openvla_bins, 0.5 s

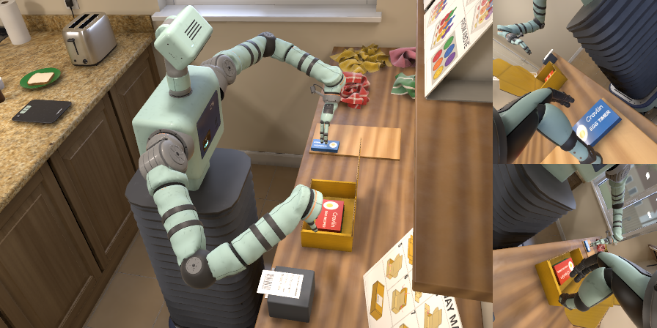R 182 158 1304, 37 70 61, -6 -63 77, 32, tips 13 17 104, 18 62 105, 4 61 105. L 297 -117 1800, 11 76 64, 28 -64 72, 81, tips 12 13 102, 18 -91 103, 3 -92 104. Base. Camera 1162, -11 -76 -64

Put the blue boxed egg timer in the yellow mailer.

128 128 128 128 128 128 101 128 128 128 128 128 128 128 128 128 128 145 138 127 128 128 245 128 120 131 127 132 130 128 133 129 128 128 128
